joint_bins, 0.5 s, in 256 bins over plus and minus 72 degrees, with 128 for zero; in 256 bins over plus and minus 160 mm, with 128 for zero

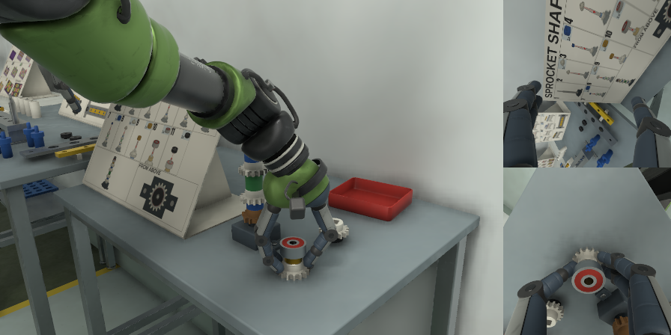R joints -4 -24 93 -41 -56 -97, 302 -262 23, 0 4 -100, -51 86 3, 28, tips 0 -22 145, 12 23 147, -12 23 147. L joints 0 -24 132 0 -104 0, 403 220 263, 69 0 -72, -72 0 -69, 126, tips 0 75 145, 12 -74 147, -12 -74 147. Torso joints 821. Base. Camera -205 -493 350, 82 48 -32, 49 -87 -4

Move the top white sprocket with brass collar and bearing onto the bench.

128 128 128 128 128 128 100 128 104 135 128 148 132 128 149 133 128 128 128 128 128 128 255 128 128 128 128 128 128 128 128 128 128 128 128 128
